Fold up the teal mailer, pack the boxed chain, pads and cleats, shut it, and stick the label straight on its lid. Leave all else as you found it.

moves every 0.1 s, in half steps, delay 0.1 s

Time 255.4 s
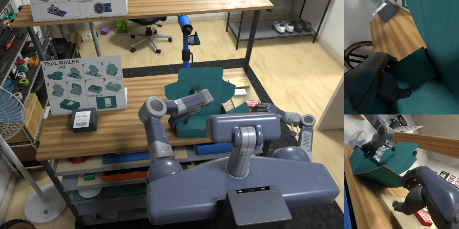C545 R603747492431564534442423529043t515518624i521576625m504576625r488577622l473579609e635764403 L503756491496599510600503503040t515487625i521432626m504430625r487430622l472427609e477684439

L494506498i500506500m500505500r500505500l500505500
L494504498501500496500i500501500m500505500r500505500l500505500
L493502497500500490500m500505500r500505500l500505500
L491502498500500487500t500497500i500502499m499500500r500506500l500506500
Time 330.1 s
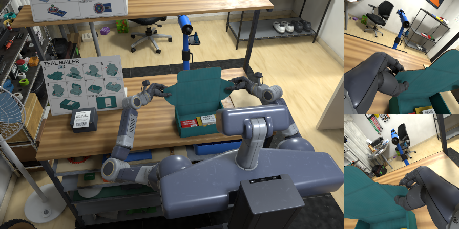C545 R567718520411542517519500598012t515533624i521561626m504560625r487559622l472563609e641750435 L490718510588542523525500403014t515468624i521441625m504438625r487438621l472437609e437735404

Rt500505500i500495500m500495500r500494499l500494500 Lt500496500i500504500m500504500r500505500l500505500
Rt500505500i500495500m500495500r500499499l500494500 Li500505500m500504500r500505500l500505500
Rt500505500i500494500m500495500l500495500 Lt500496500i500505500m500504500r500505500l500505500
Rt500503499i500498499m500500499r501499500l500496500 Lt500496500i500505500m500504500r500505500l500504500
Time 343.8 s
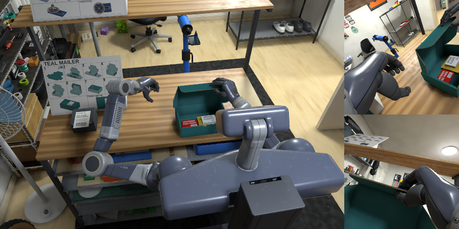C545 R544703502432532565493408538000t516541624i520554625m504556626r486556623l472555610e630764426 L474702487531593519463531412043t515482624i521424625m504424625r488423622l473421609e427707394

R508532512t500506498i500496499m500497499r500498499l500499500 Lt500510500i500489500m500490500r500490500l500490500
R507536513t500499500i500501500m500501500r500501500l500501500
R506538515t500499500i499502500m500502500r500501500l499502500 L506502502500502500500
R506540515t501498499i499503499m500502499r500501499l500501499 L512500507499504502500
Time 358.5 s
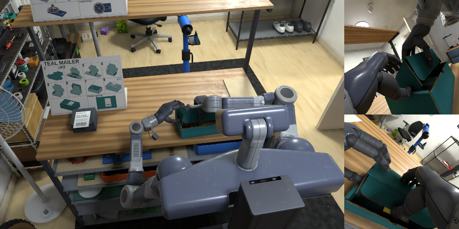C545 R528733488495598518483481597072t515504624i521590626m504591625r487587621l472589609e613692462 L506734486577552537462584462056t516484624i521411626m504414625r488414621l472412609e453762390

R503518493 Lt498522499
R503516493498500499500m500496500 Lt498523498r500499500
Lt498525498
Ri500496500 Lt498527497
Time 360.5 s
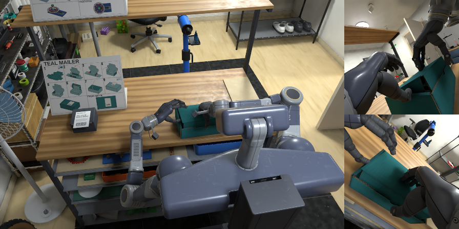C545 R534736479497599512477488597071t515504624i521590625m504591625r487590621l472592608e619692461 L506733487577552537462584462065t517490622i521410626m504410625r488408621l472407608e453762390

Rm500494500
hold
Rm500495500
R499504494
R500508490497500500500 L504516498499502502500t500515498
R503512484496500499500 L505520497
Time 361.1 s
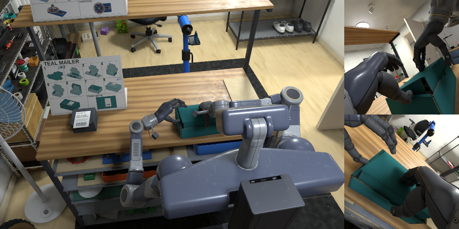C545 R534735479497599512477488597070t515504624i521590625m504590625r487590621l472592608e619692461 L506733487577552537462584462068t517493622i521410626m504410625r488408621l472407608e453762390

R506516479
R509520479 Lt500517499
R509522486
R505522494
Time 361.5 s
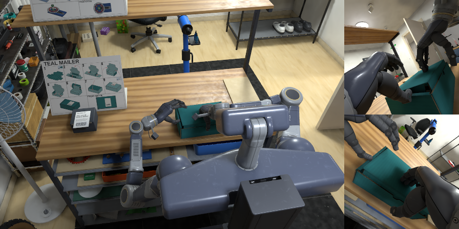C545 R535738475497599510477489597070t515504624i521590625m504588625r487590621l472592608e620694462 L506733486577552537461584462065t516490622i521410626m504410625r488408621l472407608e453762390

R501520498m500498500
R501518498 L504506501
Rm500499500 L497482497
R503496500m501500500 L488458496497498503500t500517498
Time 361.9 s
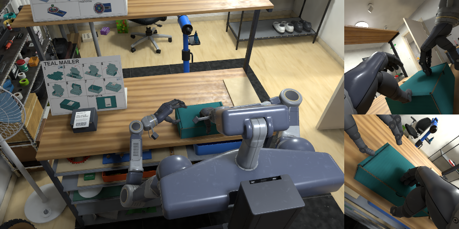C545 R535742475497599510477489597069t515504624i521590625m504587625r487590621l472592608e620696462 L506733486577552536461584462066t516491622i521410626m504410625r488408621l472407608e453761391

R507470501500498500500m500501500e509476495 L481452492492488509500e457462499
R519444505502496501500m500502500e529468487 L480458489487478516500t499494502e447452486
R547442515506490502500e569478476 L480468486485474519500t499490503
R573450528510484503500m500502500e601496461 L483474486484474520500
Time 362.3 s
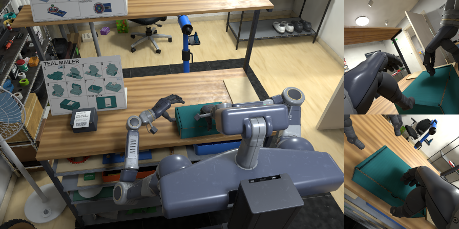C545 R537735476497599510476489596070t515504624i521590625m504588625r487590621l472592608e622692461 L502724486570560539459578453081t516506621i521410626m504410625r488408621l472407608e445755389

R583456534511482506500e614510448 L485476490484474520500t499496502
R585458535512480507500e610520437 L486478491484476520500
R583460534513480506500e602526431 L485478490484476520500
R584460533512482504500e585532430 L483478489484474520500
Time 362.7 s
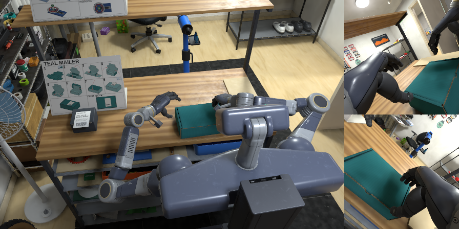C545 R556723484491598519462479590070t515504624i521590625m504590625r487590621l472592608e651696446 L497719483549576542459563434073t515498625i521410626m504410625r488408621l472407608e432737385

R584458533512482504500e572536430 L482478490484474520500
R583458534512482504500 L482478490482474519500
R585460535512482504500 L482478490482474519500
R574466529509484505500e534532452 L484478492484474520500
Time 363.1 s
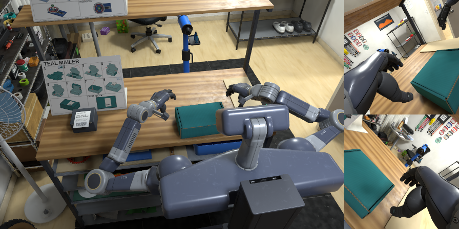C545 R571715491485596525452471583070t515504624i521590625m504590625r487590621l472592608e663703434 L492714482531586540464550421073t515497625i521410626m504410625r488408621l472407608e427722385

R541482516506490502500 L484478492484474520500
L485482493486478517500
R498502499 L491490495492488509500
hold
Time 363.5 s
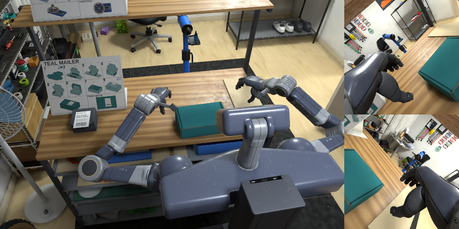C545 R581710495481594528447466577070t515504624i521590625m504590625r487590621l472592608e667708428 L487710480509594533474534410072t515497625i521410626m504410625r488408621l472407608e425702387

hold
hold
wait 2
R498502496 L501504498
hold
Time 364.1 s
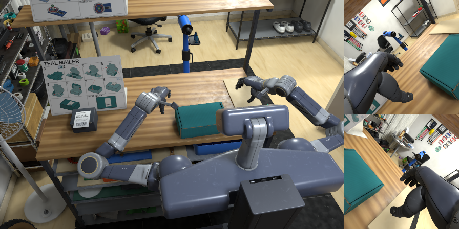C545 R581710495481594528447466578070t515504624i521590625m504590625r487590621l472592608e667708428 L487709480509594533475534409072t515497625i521410626m504410625r488408621l472407608e425702387

hold
L474504491503496500500i500501500m500502500r500502500l501502501
R500502497 L444508483503494500500t500492500i500509500m500510500r500511500l501510501e491520454
L421510474506492499500t500490500i500511500m500512500r500512500l500511501e493526435
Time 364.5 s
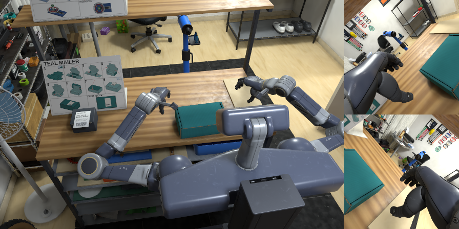C545 R581710495481594528447466578070t515504624i521590625m504590625r487590621l472592608e667707428 L483710479509594534476535409071t515497625i521411626m504411625r488410621l472408608e424705382

L407510471506490499500t500490500i500511500m500512500r500512500l500512500e496534429
L403510470506490499500t500491500i500512500m500512500r500512500l500511500e502536434
L405512471506490499500t500491500i500512500m500512500r500512500l500512500e505538437
L405512471506488499500t500491500i500508500m500505500r500507500l500505500e508536442
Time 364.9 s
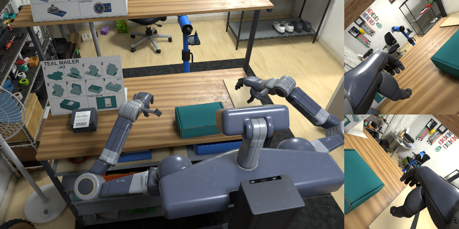C545 R581710495481594528447466578070t515504624i521590625m504590625r487590621l472592608e667707428 L463712473507592538483539409043t515485625i521426626m504427625r488426621l473425609e424714366

L405510471506488499500t500490500i500506500m500505500r500505500l500505500e511534452
L403510470504490501500t500496499i500504499m500502500r500503500e513532459
L403512470504490501500t501487497i499510498m500507499e513528465
L403512473506488499500t500496499i500502500m500501500e512522469
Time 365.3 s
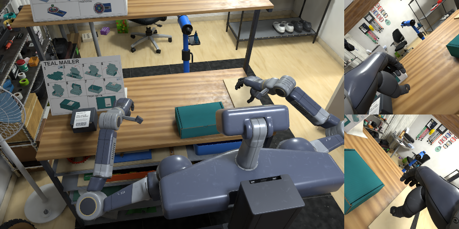C545 R581710495481594528447466578070t515504624i521590625m504590625r487590621l472592608e667707428 L444714468504591542490542410027t515476625i521434625m504433625r488433621l473431609e427720358

L403510473506488499500t501489498i500504499m500502499e510518475
L405510471506490499500t499503501i500496501m500498500e510516482
L406510470506490499500e507514488
L405510471506488502500i500496501m500499501e506512492
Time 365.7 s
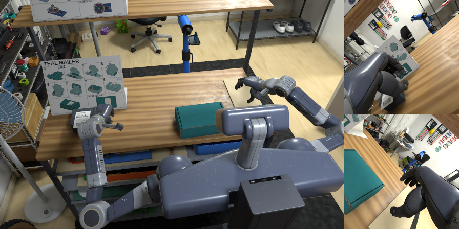C545 R581710495481594528447466578070t515504624i521590625m504590625r487590621l472592608e667707428 L423716463501589546497546411015t516467623i521438625m504435625r488434621l473432609e430726352

R501502498 L405510471506488502500t500502501e504510498
L405512471506490499500e500502503
L405512471506490499500e497498503
L405510471506488499500e497496507
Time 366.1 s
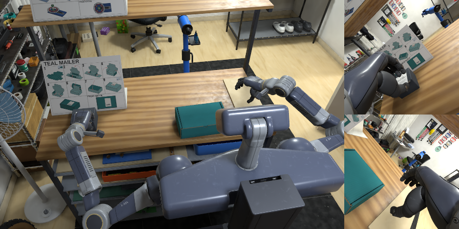C545 R581710495481594528447466578070t515504624i521590625m504590625r487590621l472592608e667708428 L398718456497586550505551414023t515472625i521434626m504434625r488434621l473432609e431730351

L412508472504488501500e494492511
L447506483e495492509
L484502495502498501500e496494505
L503500500
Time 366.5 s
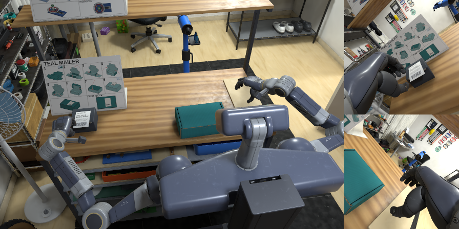C545 R581710495481594528447466578070t515504624i521590625m504590625r487590621l472592608e667708428 L383720452494585552510553416023t515472625i521434626m504434625r488434621l473432609e431729353

hold
hold
hold
hold
L503498500
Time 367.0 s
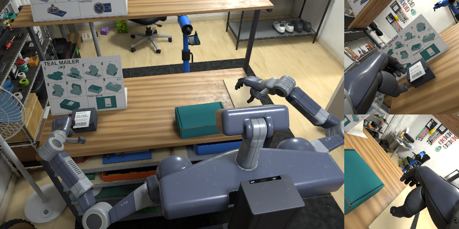C545 R581710495481594528447466578070t515504624i521590625m504590625r487590621l472592608e667708428 L383720452494585553510553416023t515472625i521434626m504434625r488434621l473432609e431730353

R504500498
hold
hold
R501502498
L501506498504500501500
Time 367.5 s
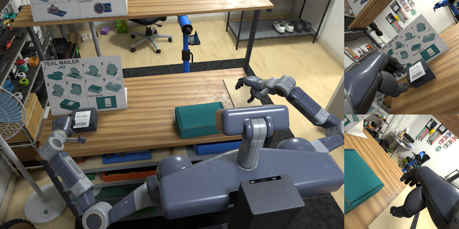C545 R581710495481594528447466578070t515504624i521590625m504590625r487590621l472592608e667708428 L383719452494585553510553416023t515472625i521434626m504434625r488434621l473432609e431729353

L502516501514500501500
L502526504523500503500
L501534506530500504500
L501538506533500504500
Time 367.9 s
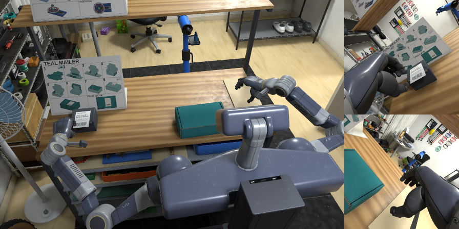C545 R581710495481594528447466578070t515504624i521590625m504590625r487590621l472592608e667708428 L383722453493579560510561421023t515472625i521434626m504434625r488434621l473432609e433737353

L499542507533500504500
L501540508535500505500
L501540508535500505500e540554530
L499542507533500504500e536546532
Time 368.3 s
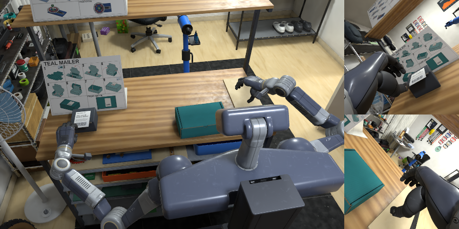C545 R581710495481594528447466578070t515504624i521590625m504590625r487590621l472592608e667708428 L383730456490561579507579439023t515472625i521434626m504434625r488434621l473432609e443753358

L499542507533500504500e534540538
L500542516535500505500e529532544
L499540527535500505500
L494536542532500505500
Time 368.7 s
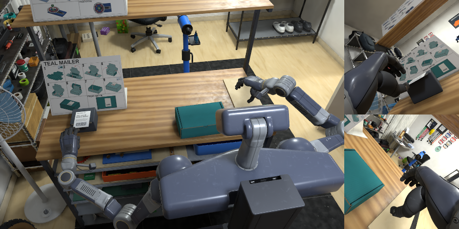C545 R581710495481594528447466578070t515504624i521590625m504590625r487590621l472592608e667707428 L383738459489538592505592462023t515472625i521434626m504434625r488434621l473432609e451762366

L493530559527500504500
L493520559520498504500
L495510545
L497502529502500501500
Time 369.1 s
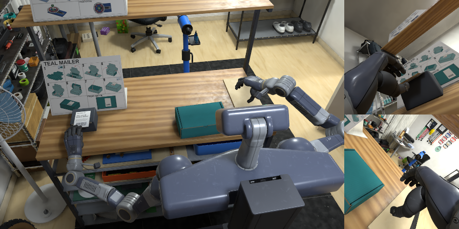C545 R581710495481594528447466578070t515504624i521590625m504590625r487590621l472592608e667707428 L381744471488518598503598482023t515472625i521434626m504434625r488434621l473432609e451762380

L498500522
L497500516
L501500508
hold
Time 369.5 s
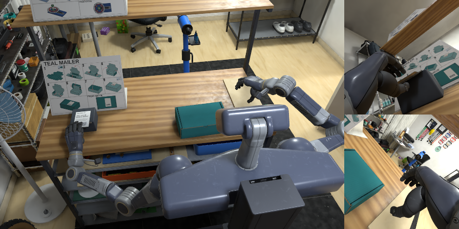C545 R581710495481594528447466578070t515504624i521590625m504590625r487590621l472592608e667707428 L380744476488517598502598483023t515472625i521434626m504434625r488434621l473432609e449760384

hold
L500502497
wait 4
L498500499
hold
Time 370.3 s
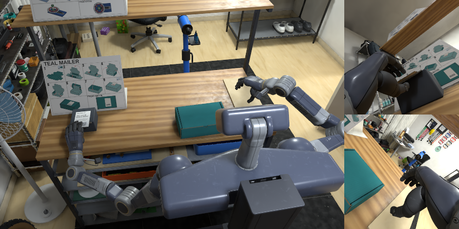C545 R581710495481594528447466578070t515504624i521590625m504590625r487590621l472592608e667707428 L380744477488518598502598483023t515472625i521434626m504434625r488434621l473432609e449760384

hold
hold
Lt500494500i500505500m500506500r500505500l500505500
hold
Lt500494500i500506500m500506500r500505500l500505500
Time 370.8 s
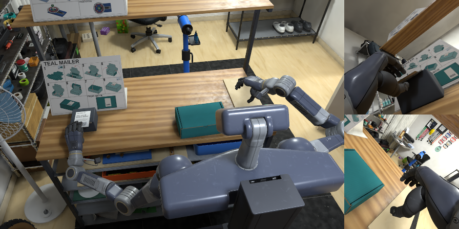C545 R581710495481594528447466578070t515504624i521590625m504590625r487590621l472592608e667707428 L380744477488518598502598483017t515470625i521437626m504437626r488436622l472434609e449760384

Lt500495500i500506500m500506500r500505500l500505500
Lt500495500i500506500m500506500r500505500l500505500
Lt500495500i500506500m500506500r500505500l500505500
Lt500495500i500506500m500506500r500505500l500505500
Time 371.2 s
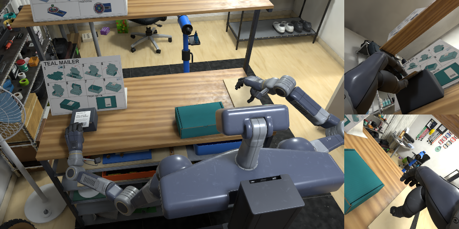C545 R581710495481594528447466578070t515504624i521590625m504590625r487590621l472592608e667707428 L380744477488518598502598483004t515463625i521444626m504445626r488443622l472441609e449760384

Lt500495500i500505500r500505500l500505500
Lt500494497i500504498m501502498r500507500l500507500
Lt501486494i499507496m501504497r500506500
L501498498t503478490i499511495m501506496r500503499
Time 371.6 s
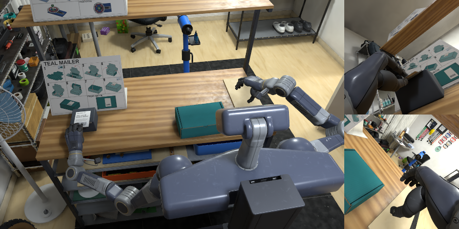C545 R581710495481594528447466578070t515504624i521590625m504590625r487590621l472592608e667707428 L380743477488518598502598483000t515461625i521448626m504447626r487449622l472448610e449760384

L501494496t503477490i499510495r501504498
L502490494i499511496m500506497r501505498l501501500
L502486494i499511495r501505498
L502484491t503480491
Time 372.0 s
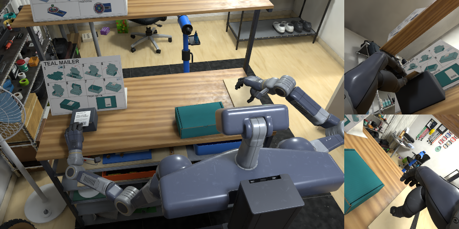C545 R581710495481594528447466578070t515504624i521590625m504590625r487590621l472592608e667707428 L380742477488518598502598482000t515458624i521448625m504448625r487450622l472450609e449760384

L502482488e496500486
L503470484t502481492m501507497e497500482
L503454477e498500477
L504440467e497500472
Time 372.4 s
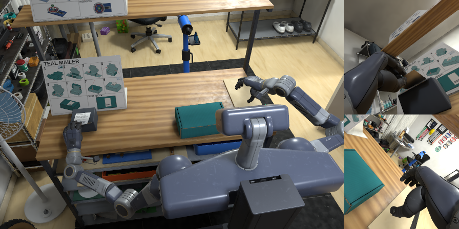C545 R581710495481594528447466578070t515504624i521590625m504590625r487590621l472592608e667707428 L380734473488518598502598482000t515458623i522448625m504448626r488453620l473451609e449760380

L506432458e497500469
L506444464e496498476
L505474481e497498487
hold
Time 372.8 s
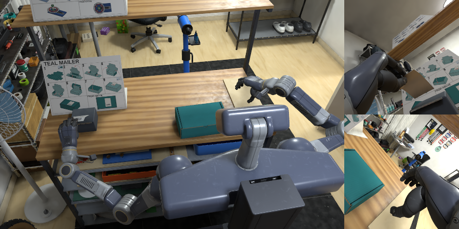C545 R581710495481594528447466578070t515504624i521590625m504590625r487590621l472592608e667707428 L381724467488518598502598482000t515458623i522448625m505448626r488453620l473451609e449761375

hold
hold
Le500500510
Le508504525
